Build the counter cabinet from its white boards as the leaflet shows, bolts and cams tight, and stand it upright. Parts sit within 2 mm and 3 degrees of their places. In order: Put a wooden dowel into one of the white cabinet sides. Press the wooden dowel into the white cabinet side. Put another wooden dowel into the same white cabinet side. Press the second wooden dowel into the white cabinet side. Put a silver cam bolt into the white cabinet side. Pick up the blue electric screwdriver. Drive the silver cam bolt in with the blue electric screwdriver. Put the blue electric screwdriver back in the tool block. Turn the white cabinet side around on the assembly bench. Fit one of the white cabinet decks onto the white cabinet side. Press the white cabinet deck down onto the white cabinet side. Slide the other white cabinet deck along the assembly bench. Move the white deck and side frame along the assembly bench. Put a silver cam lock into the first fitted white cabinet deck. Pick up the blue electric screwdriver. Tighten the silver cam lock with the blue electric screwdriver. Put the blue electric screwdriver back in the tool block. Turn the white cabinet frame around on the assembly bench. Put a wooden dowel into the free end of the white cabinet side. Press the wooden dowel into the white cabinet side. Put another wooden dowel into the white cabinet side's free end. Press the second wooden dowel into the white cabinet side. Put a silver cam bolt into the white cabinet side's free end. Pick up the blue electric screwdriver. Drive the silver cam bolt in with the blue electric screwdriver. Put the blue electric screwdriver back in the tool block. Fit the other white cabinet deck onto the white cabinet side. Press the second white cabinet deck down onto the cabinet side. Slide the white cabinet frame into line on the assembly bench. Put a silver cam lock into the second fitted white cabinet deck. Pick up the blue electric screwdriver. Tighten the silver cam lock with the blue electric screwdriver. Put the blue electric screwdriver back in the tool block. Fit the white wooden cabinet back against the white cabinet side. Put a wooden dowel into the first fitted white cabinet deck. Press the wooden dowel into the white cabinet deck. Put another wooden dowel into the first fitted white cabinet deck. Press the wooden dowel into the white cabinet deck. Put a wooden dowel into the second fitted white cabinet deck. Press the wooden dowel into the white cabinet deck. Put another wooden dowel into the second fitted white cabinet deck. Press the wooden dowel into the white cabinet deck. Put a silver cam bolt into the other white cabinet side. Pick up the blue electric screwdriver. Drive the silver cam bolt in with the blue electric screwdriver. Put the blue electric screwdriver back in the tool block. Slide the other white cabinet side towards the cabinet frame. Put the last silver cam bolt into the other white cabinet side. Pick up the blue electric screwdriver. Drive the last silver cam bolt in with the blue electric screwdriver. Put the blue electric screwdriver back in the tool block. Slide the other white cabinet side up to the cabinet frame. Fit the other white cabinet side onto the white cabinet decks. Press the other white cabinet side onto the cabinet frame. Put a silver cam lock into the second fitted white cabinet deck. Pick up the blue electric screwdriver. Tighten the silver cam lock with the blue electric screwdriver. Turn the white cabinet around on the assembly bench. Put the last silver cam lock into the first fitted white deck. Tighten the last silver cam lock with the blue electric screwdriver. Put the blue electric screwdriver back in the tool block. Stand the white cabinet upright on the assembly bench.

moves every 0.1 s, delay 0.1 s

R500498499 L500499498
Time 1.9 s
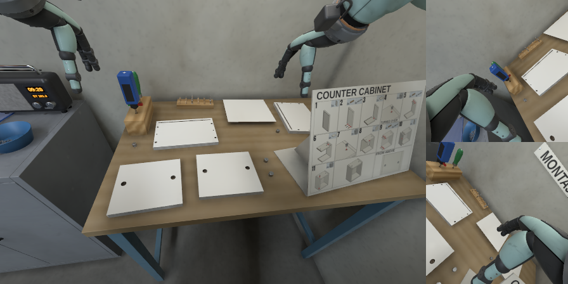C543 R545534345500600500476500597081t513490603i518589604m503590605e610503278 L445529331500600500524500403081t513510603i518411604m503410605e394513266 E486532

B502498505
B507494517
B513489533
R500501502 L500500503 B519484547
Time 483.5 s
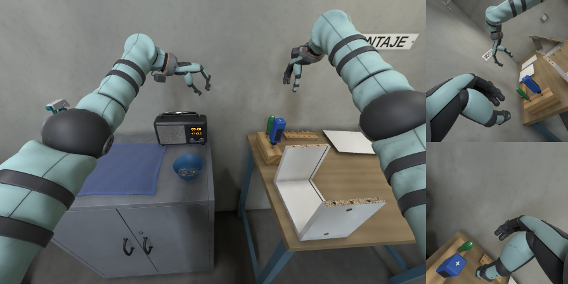C538 R572550407501600502496498600062t513502604i518577605m503576605e576532314 L492550393539591516417542464018t513476605i520446605m505446605e445538310 E496535

L496498486
L493501476
L489505465
L486506455
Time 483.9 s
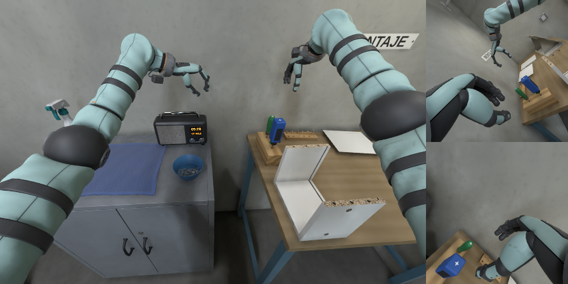C538 R572550407501600502496498600062t513502604i518577605m503576605e576532314 L490550388539591517417542464018t513476605i520446605m505446605e434556311 E496535

L485506448e466547487
L486507446
L486507446
L486507447
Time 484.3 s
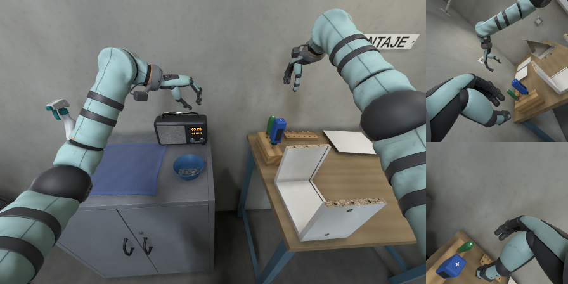C538 R572550407501600502496498600062t513502604i518577605m503576605e577532314 L485554366539590518417543464018t513476605i520446605m505446605e419574304 E496535

L487506454499501500500
L490505464
L494503476
L498500489
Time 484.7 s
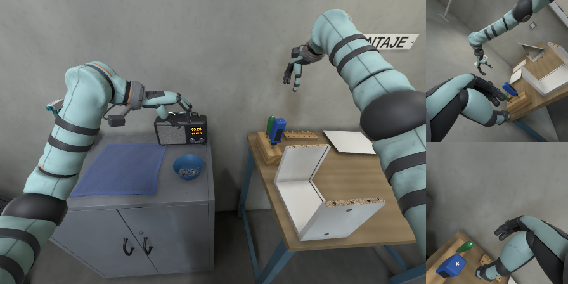C538 R572550407501600502496498600062t513502604i518577605m503576605e577532314 L480557349539590518417543464018t513476605i520446605m505446605e409580298 E496535

hold
hold
hold
L499499498
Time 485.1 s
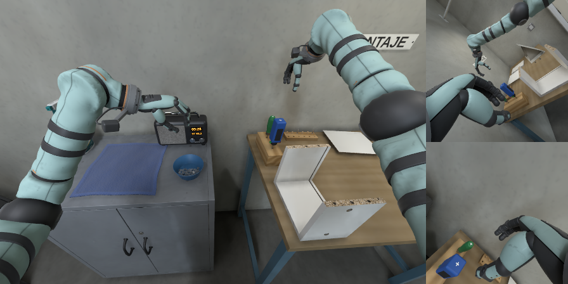C538 R572550407501600502496498600062t513502604i518577605m503576605e577532314 L479557348539591517417543464018t513476605i520446605m505446605e408580297 E496535

hold
L499498500500499500500
L499499503500496500500
L498501508501493501500
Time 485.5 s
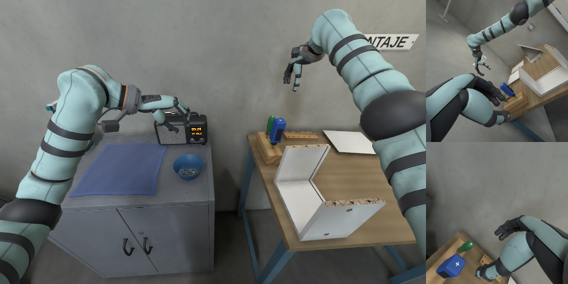C538 R572550407501600502496498600062t513502604i518577605m503576605e577532314 L479557348539591517418542463018t513476605i520446605m505446605e408580297 E496535

L495501513502490502500e496497499
L493501517504487502500e492494498
L491501520505484502500e490493497
L487500524507482501500e488492496
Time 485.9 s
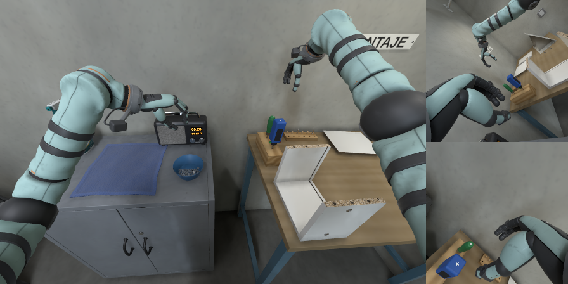C538 R572550407501600502496498600062t513502604i518577605m503576605e577532314 L477559356533591527424542451018t513476605i520446605m505446605e405578297 E496535

L484499527511481501500e486491495
L481497528514480502500e484490494
L478493527517481502500e484489493
L476490525520483503500e483488492
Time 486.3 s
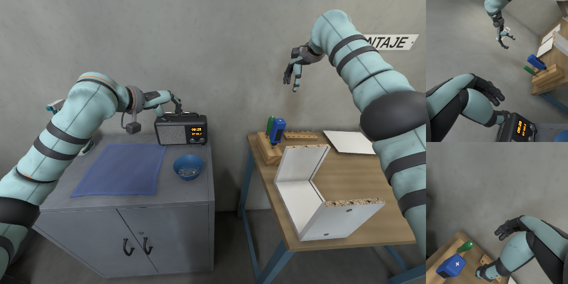C538 R572550407501600502496498600062t513502604i518577605m503576605e577532314 L469558369520585549439550438018t513476605i520446605m505446605e398573294 E496535

L476487522524486504500e481486490
L478485517526491505500e481486489
L482484510527496508500e480484487
L486488503527501511500e479481485
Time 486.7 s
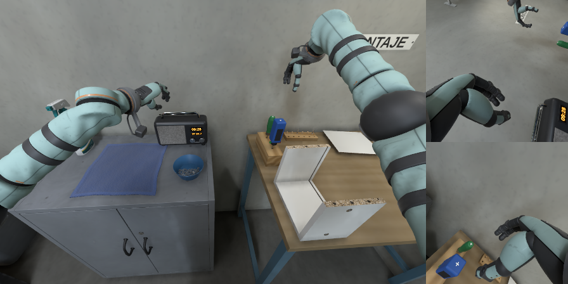C538 R572550407501600502496498600062t513502604i518577605m503576605e577532314 L459552379504562578445567450018t513476605i520446605m505445605e389566289 E496535

L491494495525507515500e481483484
L496504488521512519500e481483482
L498517482516516522500e482482481
L497531477510518526500e483480480
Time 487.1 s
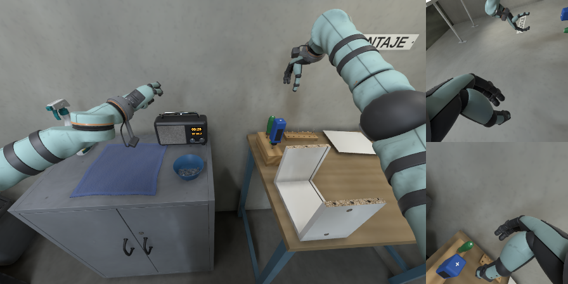C538 R572550407501600502496498600062t513502604i518577605m503576605e577532314 L455551377504533594425563482018t513476605i520446605m505445605e380558281 E496535

L492545473503519529500e483481477
L483557469496518532500
L471567466490516534500e487481477
L458572462486512535500e488483475
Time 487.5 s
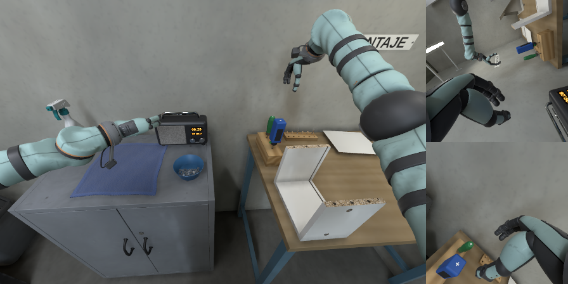C538 R572550407501600502496498600062t513502604i518577605m503576605e577532314 L450574365516536592403524507018t513476605i520446605m505445605e373550270 E496535

L445572460482507536500e490483476
L433566457479503536500e492483477
L425560454478499535500e493484476
L421548452479496534500e495485478
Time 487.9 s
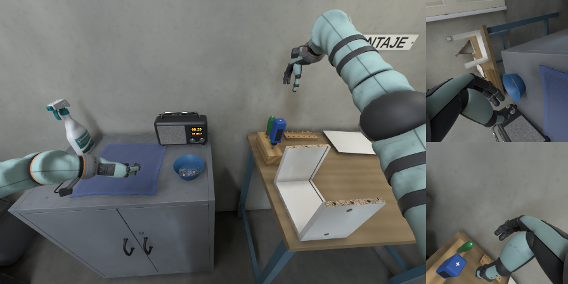C538 R572550407501600502496498600062t513502604i518577605m503576605e577532314 L424606346497563577404475516018t513476605i520446605m505445605e369542258 E496535

L419537452480493533500
L421526452482490531500
L427517453485489529500
L434508456487489526500
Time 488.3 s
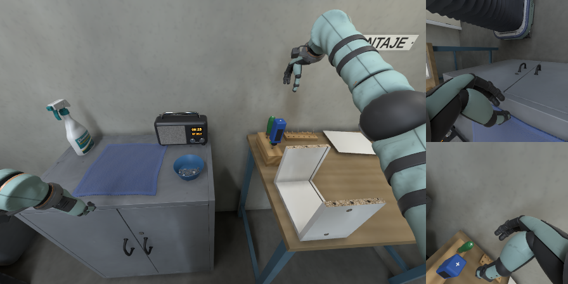C538 R572550407501600502496498600062t513502604i518577605m503576605e577532314 L387622325457571555423439519018t513476605i520446605m505445605e368537248 E496535

L443502460489489523500
L452498465492490520500
L461495470494492517500
L471494476495493513500
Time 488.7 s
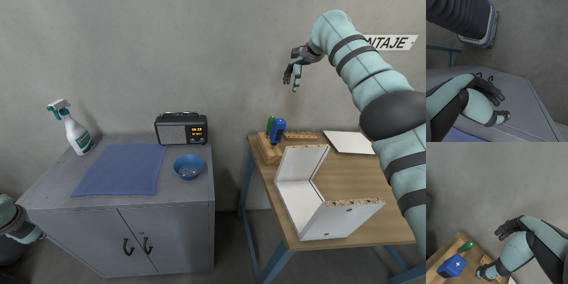C538 R572550407501600502496498600062t513502604i518577605m503576605e577532315 L362623307428559537443420519018t513476605i520446605m505445605e367534240 E496535

L480494483497495510500
L488496490498497507500
L496497495
hold
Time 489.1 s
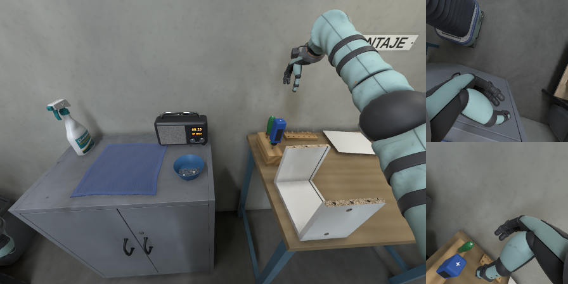C538 R572550407501600502496498600062t513502604i518577605m503576605e577532315 L353621301419551529453414519018t513476605i520446605m505445605e367534239 E496535

hold
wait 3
L503498500
hold
L502498500
